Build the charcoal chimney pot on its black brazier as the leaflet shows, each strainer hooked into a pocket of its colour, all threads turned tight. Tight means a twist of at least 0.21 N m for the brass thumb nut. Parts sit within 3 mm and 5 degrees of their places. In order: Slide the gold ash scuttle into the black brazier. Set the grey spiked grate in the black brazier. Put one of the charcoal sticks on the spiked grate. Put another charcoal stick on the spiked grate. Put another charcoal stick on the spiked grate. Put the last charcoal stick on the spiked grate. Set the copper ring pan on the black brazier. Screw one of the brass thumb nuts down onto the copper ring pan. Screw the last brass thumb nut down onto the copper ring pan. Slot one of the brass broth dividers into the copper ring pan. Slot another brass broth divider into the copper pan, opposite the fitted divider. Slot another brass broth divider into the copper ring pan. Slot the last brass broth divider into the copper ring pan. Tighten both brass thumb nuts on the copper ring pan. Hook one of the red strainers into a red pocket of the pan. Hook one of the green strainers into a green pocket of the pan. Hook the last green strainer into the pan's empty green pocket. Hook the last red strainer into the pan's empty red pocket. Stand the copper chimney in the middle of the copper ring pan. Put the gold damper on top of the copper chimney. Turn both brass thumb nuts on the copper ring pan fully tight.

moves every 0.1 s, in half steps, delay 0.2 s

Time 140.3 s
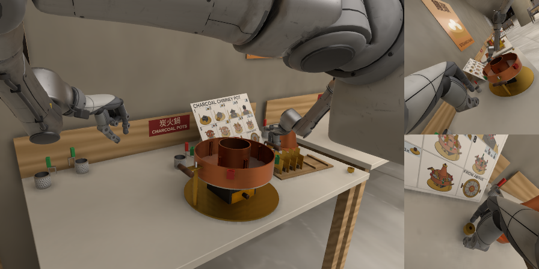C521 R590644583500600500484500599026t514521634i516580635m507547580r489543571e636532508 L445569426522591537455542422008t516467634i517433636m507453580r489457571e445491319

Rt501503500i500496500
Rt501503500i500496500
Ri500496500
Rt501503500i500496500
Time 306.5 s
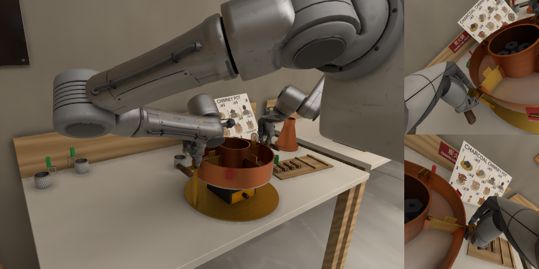C521 R561606511500600500470500595009t516533633i518567635m507549568r489547561e638506514 L494606464500600501530500405009t516467633i516431636m507452568r489453560e446536372

Rt505535484 Lt503463483
R501498498500500500500t505535484 Lt503463483
Rt505535484 Lt503463483
Rt505536484 Lt503463483
Rt505536484 Lt503463483
R501498498t505536484 Lt503463483
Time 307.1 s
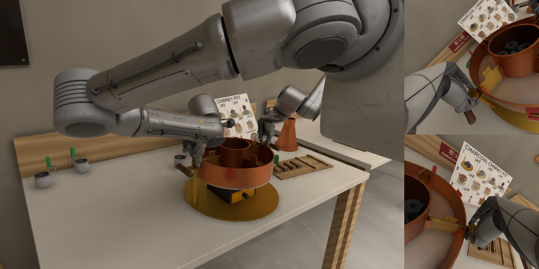C521 R561606511499600500469500595008t516533633i518566635m507548568r489547561e638506514 L494606464500600500530500405009t516467633i516431636m507452568r489453560e446536372

Rt505536484 Lt503463483
Rt505536484 Lt503463483
Rt505536484 Lt503463483
Rt505535485i506466483 Lt502465485i507539481
Rt502517495i502482494 Lt501482494i504520493
Rt500499500i501500500 Lt500500499i500500501
Ri500501500 Lt500501500i499499500
hold
Rt500500499i500500499 Lt500501500i500500499
Rt500499500i500501500 Li500500499
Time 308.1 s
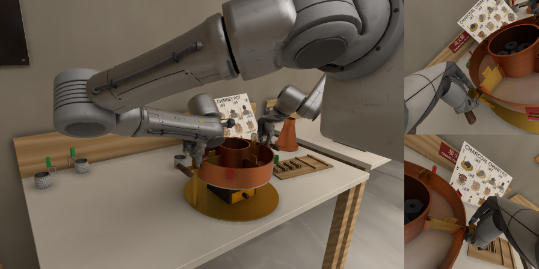C521 R561606511499600500470500595012t515531634i518569635m507548568r489547561e637506514 L495605464500600500530500405013t515469633i516428636m507452568r489453560e446536372

Rt499495500i500505500m500500501r500499501 Lt499505500i500496500m500500501r500501501
Rt499493500i500508500m500499506r500498505 Lt499507500i500493499m500501506r500502505
Rt499494500i499507500m500498508r500499506 Lt499505501i500495500r500501506
Rt500498500i499503500m500498508r500499506 Li500498500m499500507r500501506
Rt500500501m500500506r500499506 Li500501500m499500506r500501506
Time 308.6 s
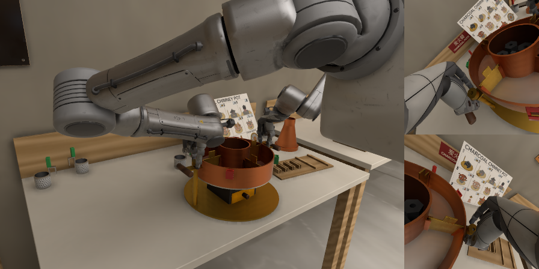C521 R561606511500600500470500595020t514525633i517575635m507548571r489545563e637506514 L494606464500600500530500405020t515474634i516423635m507453572r489455563e446536372

Rm500501504 Lm500500505
Rm500500502 Lr500501503
Rm500500502r500500501 Lm500500502
hold
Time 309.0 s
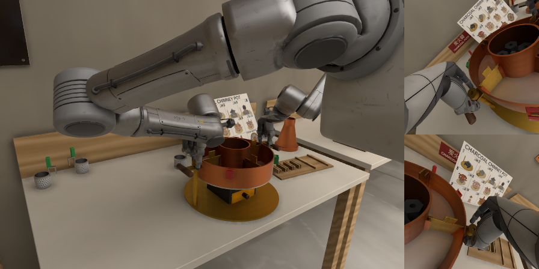C521 R561606511500600500470500595022t514524634i516577635m507547579r489544570e637506514 L494606464500600500530500405021t514476634i516423635m507453579r489456570e446536372

Lr500500501
L501498498
R501498498501502498500 L503498500
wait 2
R504498498 L500498497500498500500
R508498499500492500500 L500498497500492500500
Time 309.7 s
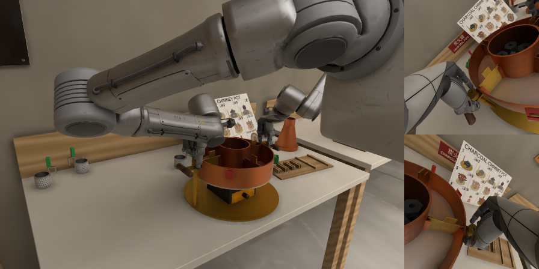C521 R561606511500600500470500595021t514524634i516577635m507547580r489544571e637506514 L495605464500600500530500405021t514476634i516423635m507453580r489456572e446536372

R513498500500484500500 L501498498500484500500
R510498500500476500500 L501498498500476500500
R507498501500470500500 L501498498500470500500
R506498499499466502500e522484497 L501500498500466500500
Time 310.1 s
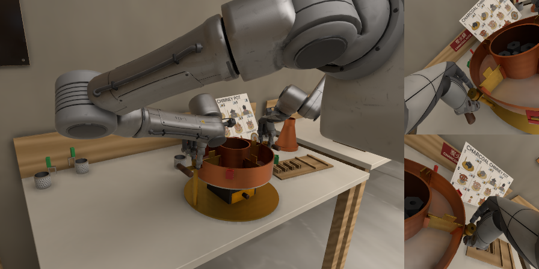C521 R562605511500600500465500594021t514524634i516577635m507547580r489544571e639505514 L495605464500600500535500406021t514476634i516423635m507453580r489456572e447537373

R506498499499464502500 L501500498500464500500
R504498498499464502500 L501498498500464503500
R506498499500464500500 L501498498499464502500e522524527
R504498498500466500500 L501498498500466500500
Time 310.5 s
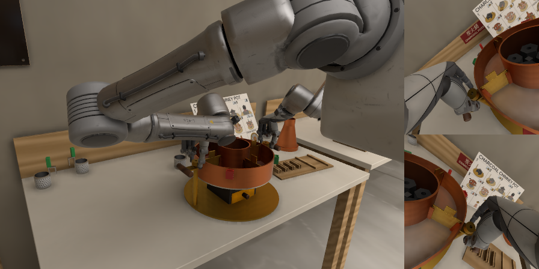C521 R563605511500600500447500585021t514524634i516577635m507547580r489544571e645502514 L495605464501600500554500416021t514476634i516423635m507453580r489456572e450543375

R503498500499470502500 L501498498500468500500
R501498498499476502500 L501500498499476502500
R501498498500484500500 L501498498499484502500
R501498498500492500500
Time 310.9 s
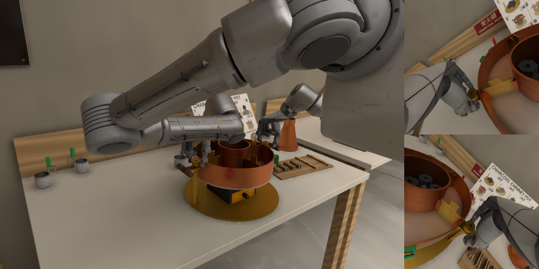C521 R564606512500600500425500566021t514524634i516577635m507547580r489544571e650500513 L495605464501600501575500434021t514476634i516423635m507453580r489456572e455548380

hold
L500500497502500501500
hold
hold
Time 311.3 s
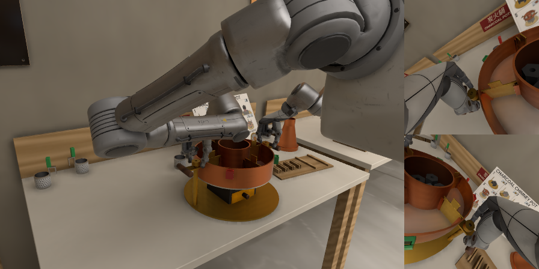C521 R564606512500600500420500560021t514524634i516577635m507547580r489544571e651499512 L495605464500600500580500440021t514476634i516423635m507453580r489456572e457550381

Rt501502500 Lt500497500i500501500
Rt501506500i500496500 Lt501494500i500504500
hold
Rt501505500i500496500 Lt501495500i500504500
Rt501505500i500501500 Lt501495500i500505500
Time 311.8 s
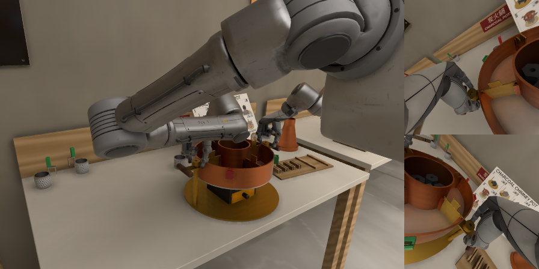C521 R564606512500600500420500561019t515526634i516576635m507547580r489544571e651499512 L495606464500600501580500440018t515473634i516424635m507453580r489456572e457550381

L500498497t500498500
Rt501504500 Lt500501500i500505500
Rt501504500 Lt501485495i502513496m500500499r500500498
Rt501504500 Lt503470489i504527490m500500497r500500497
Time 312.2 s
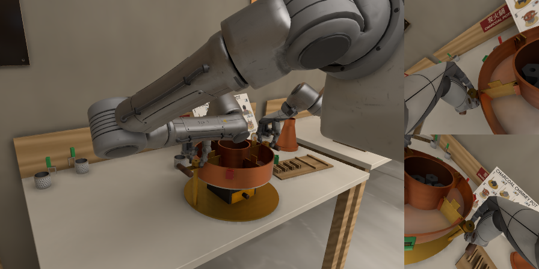C521 R564605512500600500420500561012t516533634i516576635m507547580r489544571e651499512 L495606464500600501580500440012t515469635i516428636m507453580r489456572e457550381

Rt500506498i500493499 Lt505459481i507537482m500500496r500500497
Rt501518493i502481495m500500497r500500498 Lt505460482r500500497
R500498497t502518493i503481495r500500497 Lt504461482i507537482m500500497r500500497
R498498496t501517494m500500496 Lt504461482m500500497r500500497
R492496494502508501500t502518494i503482495m500500497r500500497e485500503 L498498499500508500500t504461482m500500497r500500497e492486501
